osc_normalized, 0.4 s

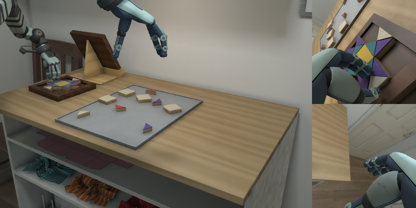R 480 -250 337, 0 0 -100, 100 0 0, 81, tips 13 -10 103, 18 89 104, 3 90 105, -11 90 102. L 273 581 48, 1 -2 -100, -59 81 -2, 28, tips 13 -19 105, 20 -60 105, 5 -59 106, -8 -34 55. Base. Camera 318 -913 499, 27 88 -38, 96 -29 0

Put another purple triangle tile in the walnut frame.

[0.000, 0.000, 0.000, 0.000, 0.000, 0.000, -1.00, 0.000, 0.000, 0.000, 0.000, 0.000, 0.000, 0.000, 0.000, 0.000, 0.000, 0.000, 0.000, -0.001, 0.000, 0.059, 0.000, 0.000, 0.000, 0.32, 0.000, 0.000, 0.000, 0.000, 0.000, 0.000, 0.000, 0.000, 0.000, 0.000, 0.000, 0.000, 0.000, 0.000, 0.000]
